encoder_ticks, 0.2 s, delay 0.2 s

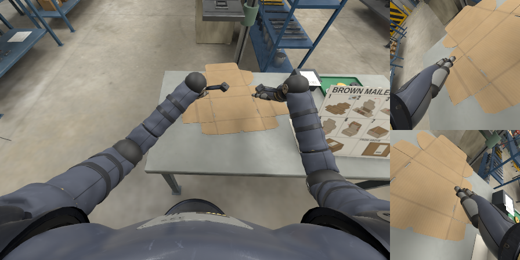R joints 24 28 -10 95 26 -87 15, 565 -313 882, -18 2 -98, 98 -6 -18, 30, tips 56 104 75, 27 144 97, 5 153 102, -18 145 97, -40 123 85. L joints 41 0 -44 82 9 -92 44, 575 -15 888, -17 0 -99, -99 -2 17, 30, tips 56 -104 74, 27 -144 97, 4 -154 102, -17 -145 97, -40 -123 85. Torso joints 743. Base. Head 0 59. Camera 118 0 1440, 52 0 -85, 0 -100 0
2326,2366,1931,3126,2343,1054,2214,30,56,104,75,27,144,97,5,153,102,-18,145,97,-40,123,85,2512,2046,1547,2976,2146,1003,2554,30,56,-104,74,27,-144,97,4,-154,102,-17,-145,97,-40,-123,85,743,0,0,2048,2049,2715

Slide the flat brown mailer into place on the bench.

2502,2332,1906,2758,2325,1184,2135,30,56,104,75,27,144,97,5,153,102,-18,145,97,-40,123,85,2541,2030,1572,2804,2175,1101,2512,30,56,-104,74,27,-144,97,4,-154,102,-17,-144,98,-40,-122,85,743,0,0,2048,2048,2715
